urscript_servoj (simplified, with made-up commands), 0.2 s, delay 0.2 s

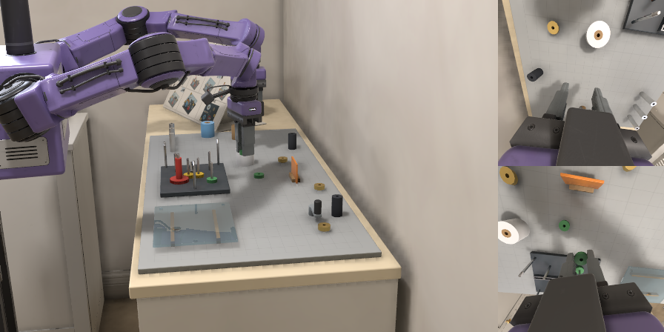R joints 114 23 65 84 -39 -94 69, 547 -86 103, 0 -1 -100, 22 -98 1, 24. L joints 112 25 65 67 -34 -102 -31, 612 164 130, 0 0 -100, -99 16 0, 46. Torso joints 673. Base. Camera 230 -1585 574, 20 93 -32, 98 -22 -2
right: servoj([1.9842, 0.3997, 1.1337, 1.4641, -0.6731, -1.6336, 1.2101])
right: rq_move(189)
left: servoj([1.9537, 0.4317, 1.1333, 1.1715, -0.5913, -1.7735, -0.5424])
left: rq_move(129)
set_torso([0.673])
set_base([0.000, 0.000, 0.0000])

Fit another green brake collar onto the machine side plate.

right: servoj([2.0464, 0.2572, 1.1730, 1.5858, -0.6250, -1.5818, 1.3990])
right: rq_move(212)
left: servoj([1.9536, 0.4298, 1.1336, 1.1690, -0.5903, -1.7746, -0.5424])
set_base([0.000, 0.000, -0.0001])
